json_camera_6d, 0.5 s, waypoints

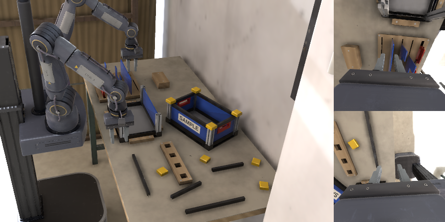R -192 114 1540, -5 84 55, -95 14 -30, 45. L -190 -228 2077, -4 84 54, -95 14 -29, 26. Base. Camera 1086, 4 -84 -54
{"right": {"position": [-0.192, 0.114, 1.540], "rotation": [0.322, 0.531, -0.784, -0.945, 0.137, -0.295], "gripper": 0.045}, "left": {"position": [-0.190, -0.228, 2.077], "rotation": [0.317, 0.526, -0.789, -0.948, 0.141, -0.286], "gripper": 0.026}, "base": [0.000, 0.000, 0.000]}

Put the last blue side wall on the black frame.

{"right": {"position": [-0.193, 0.113, 1.540], "rotation": [0.322, 0.530, -0.784, -0.945, 0.137, -0.296], "gripper": 0.045}, "left": {"position": [-0.234, -0.254, 2.171], "rotation": [0.317, 0.529, -0.787, -0.948, 0.140, -0.287], "gripper": 0.026}, "base": [0.000, 0.000, 0.000]}
